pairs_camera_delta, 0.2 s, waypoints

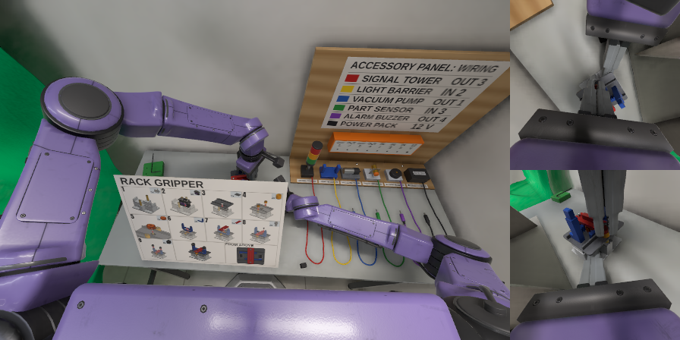R -5 76 743, -76 -19 62, 54 -71 45, 0. L -10 19 715, 0 54 84, -58 68 -44, 6. Base. Head 1 58. Camera 1538, 0 -54 -84

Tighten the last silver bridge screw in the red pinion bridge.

R: position x=+1 y=+2 z=+3 rotation rx=-0.3 ry=+0.5 rz=-0.2 grip=+1 | L: position x=+0 y=+0 z=+0 rotation rx=-0.1 ry=+0.2 rz=+0.1 grip=-5 | base forward=+0 left=+0 turn_left=+0.0
